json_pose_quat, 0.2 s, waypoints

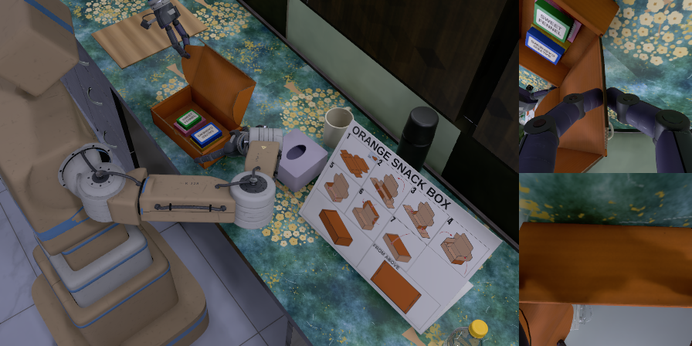R 414 -124 843, -5 74 -67, -100 -7 0, 126, tips 0 -82 141, 0 84 140. L 490 135 957, 8 -61 -79, 73 57 -37, 0, tips 0 6 145, 0 -7 145. Base. Camera -103 -950 2006, 37 47 -80, 78 -62 0
{"right": {"position": [0.414, -0.124, 0.843], "rotation": [0.278, -0.668, 0.622, 0.299], "gripper": 0.126, "thumb": [0.000, -0.082, 0.141], "index": [0.000, 0.084, 0.140]}, "left": {"position": [0.490, 0.135, 0.957], "rotation": [0.163, 0.366, 0.872, -0.283], "gripper": 0.000, "thumb": [0.000, 0.006, 0.145], "index": [0.000, -0.007, 0.145]}, "base": [0.000, 0.000, 0.000]}

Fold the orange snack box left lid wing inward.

{"right": {"position": [0.413, -0.123, 0.843], "rotation": [0.278, -0.668, 0.622, 0.298], "thumb": [0.000, -0.080, 0.142], "index": [0.000, 0.075, 0.145]}, "left": {"position": [0.482, 0.130, 0.963], "rotation": [0.186, 0.247, 0.924, -0.223], "thumb": [0.000, -0.016, 0.132], "index": [0.000, 0.025, 0.124]}}
